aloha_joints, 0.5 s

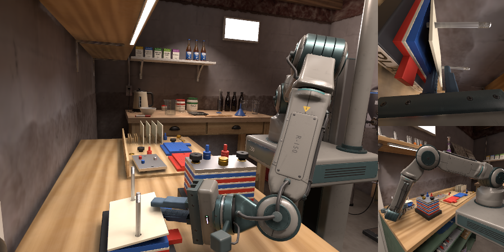R joints -58 69 -12 83 -82 73 55, 606 313 934, 82 -56 -13, 15 0 99, 13. Torso joints 590. Base. Camera 679 757 1180, -28 -95 -17, -96 27 4
[-1.018, 1.196, -0.211, 1.449, -1.434, 1.277, 0.959, 0.12, 0.590, 0.000, 0.000, 0.000]

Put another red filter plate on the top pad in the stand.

[-1.046, 1.186, -0.198, 1.459, -1.413, 1.304, 0.957, 0.12, 0.590, 0.000, 0.000, 0.000]
